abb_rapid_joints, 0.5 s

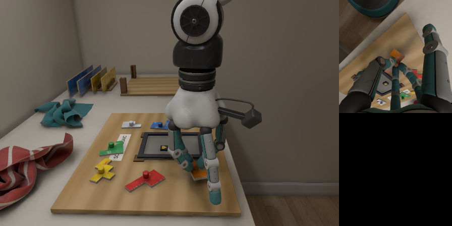R joints 2 40 117 0 23 -10, 515 -15 51, 0 0 -100, 99 14 0, 8, tips 0 -11 147, 91 -29 145, 8 11 147, -7 10 146, -91 -30 144. Torso joints 747. Camera 475 367 322, 20 -89 -40, -98 -21 -2
MoveAbsJ [2.0,40.1,116.6,-0.1,23.1,-10.2], vmax, fine, tool0;
g_MoveTo 7.8;
Set_thumb [0.0,-10.5,146.7];
Set_index [91.3,-29.5,144.8];
Set_middle [7.8,10.7,146.9];
Set_ring [-6.8,9.8,145.9];
Set_little [-91.1,-29.9,144.4];
Set_torso [747.3];

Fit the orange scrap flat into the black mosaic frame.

MoveAbsJ [6.1,42.3,108.2,-0.1,29.4,-55.2], vmax, fine, tool0;
g_MoveTo 0.0;
Set_thumb [0.0,1.6,139.7];
Set_index [90.2,-29.5,144.6];
Set_middle [-0.2,-1.7,138.7];
Set_ring [-2.2,5.3,143.1];
Set_little [-89.5,-29.0,145.3];
